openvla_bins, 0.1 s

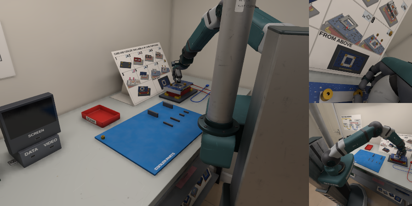R 133 -123 1221, -1 90 43, -27 -42 87, 6, tips 19 32 106, 19 62 108, 6 44 70. Base. Camera 478, 2 -90 -43

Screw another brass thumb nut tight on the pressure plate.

128 128 128 128 128 128 10 125 129 128 130 126 128 128 128 128 128 128 128
